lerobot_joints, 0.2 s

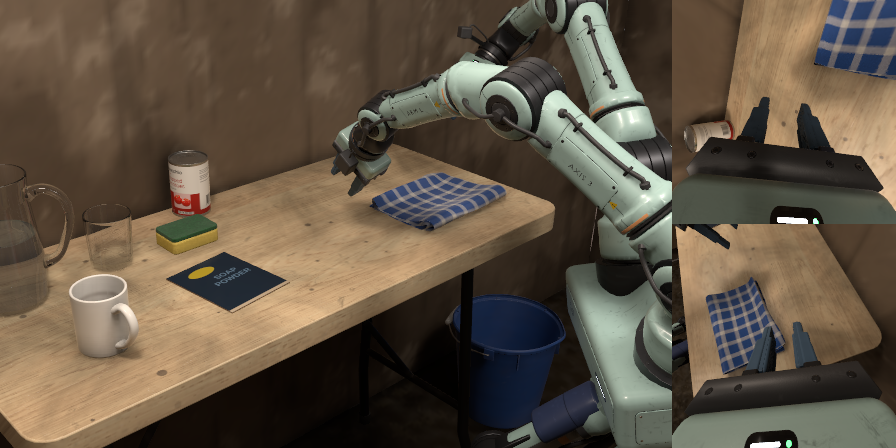R joints 75 20 -2 75 50 85 53, 193 -599 150, 63 37 -69, 55 -84 5, 27. L joints -52 58 -10 66 8 25 81, 388 -342 94, 27 -61 -75, -64 47 -61, 40. Torso joints 212. Camera 339 1130 706, 4 -90 -43, -100 -5 1
{"right_j1.pos": 74.8, "right_j2.pos": 20.0, "right_j3.pos": -2.0, "right_j4.pos": 75.1, "right_j5.pos": 50.1, "right_j6.pos": 85.4, "right_j7.pos": 52.8, "right_grip.pos": 28, "left_j1.pos": -51.6, "left_j2.pos": 58.5, "left_j3.pos": -9.6, "left_j4.pos": 65.8, "left_j5.pos": 8.2, "left_j6.pos": 25.1, "left_j7.pos": 81.4, "left_grip.pos": 43, "t1.pos": 212.3}

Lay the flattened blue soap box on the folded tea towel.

{"right_j1.pos": 79.8, "right_j2.pos": 16.4, "right_j3.pos": -3.1, "right_j4.pos": 79.6, "right_j5.pos": 60.8, "right_j6.pos": 84.4, "right_j7.pos": 55.4, "right_grip.pos": 28, "left_j1.pos": -49.8, "left_j2.pos": 52.6, "left_j3.pos": -14.3, "left_j4.pos": 70.7, "left_j5.pos": 6.9, "left_j6.pos": 22.9, "left_j7.pos": 81.6, "left_grip.pos": 43, "t1.pos": 212.3}
